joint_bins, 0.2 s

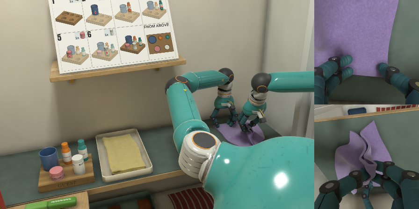R joints 137 35 -83 95 86 -79 -25, 526 90 89, 35 12 -93, -43 90 -5, 0, tips 0 -2 142, 12 14 145, -12 12 147. L joints 129 55 -98 66 -73 79 156, 662 196 19, 5 0 -100, -48 88 -2, 41, tips 0 27 145, 12 -31 147, -12 -30 147. Torso joints 318. Base. Camera -610 146 703, 88 25 -42, 24 -97 -6

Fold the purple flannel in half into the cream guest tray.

128 128 128 128 128 128 128 0 128 128 128 128 128 128 128 128 128 128 139 127 141 125 127 129 85 128 130 128 128 128 128 128 129 127 128 128 128 128
